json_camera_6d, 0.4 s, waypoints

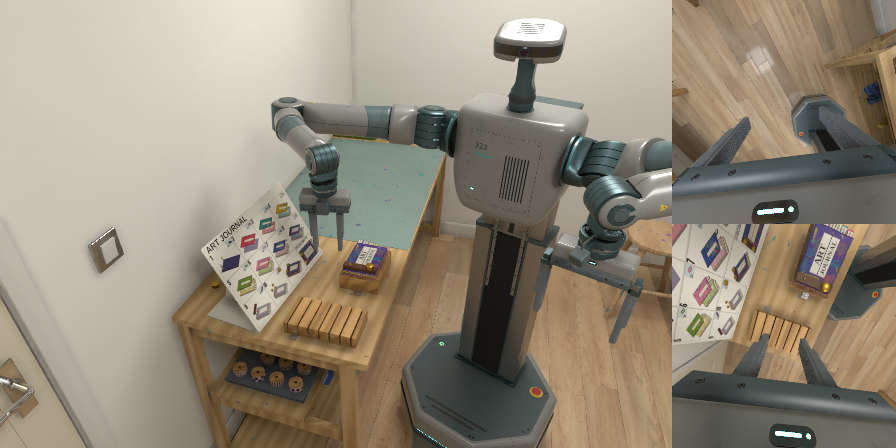R -21 56 1300, 5 84 54, 99 5 -16, 56. L 458 181 903, 4 84 55, -77 -32 55, 128. Base. Camera 1013, -4 -84 -55
{"right": {"position": [-0.021, 0.056, 1.300], "rotation": [0.156, -0.544, 0.824, 0.987, 0.046, -0.156], "gripper": 0.056}, "left": {"position": [0.458, 0.181, 0.903], "rotation": [-0.634, 0.446, -0.631, -0.772, -0.321, 0.549], "gripper": 0.128}, "base": [0.000, 0.000, 0.000]}

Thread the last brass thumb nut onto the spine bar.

{"right": {"position": [-0.184, -0.008, 1.329], "rotation": [0.254, -0.539, 0.803, 0.966, 0.110, -0.232], "gripper": 0.056}, "left": {"position": [0.458, 0.181, 0.903], "rotation": [-0.634, 0.447, -0.631, -0.772, -0.321, 0.549], "gripper": 0.128}, "base": [0.000, 0.000, 0.000]}
